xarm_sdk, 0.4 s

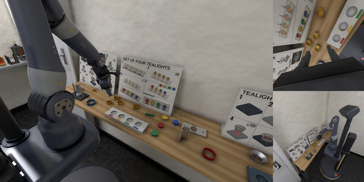R 384 36 146, 36 5 -93, -72 -61 -31, 58. Base. Camera -91 -452 535, 73 46 -51, 54 -84 1
arm.set_servo_cartesian([384.4, 36.5, 146.2, -161.3, -10.5, -53.3])
arm.set_gripper_position(448)
base.move(0.0, 0.0, 0.0)

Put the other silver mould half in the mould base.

arm.set_servo_cartesian([387.8, -86.7, 137.3, -161.5, -11.5, -73.6])
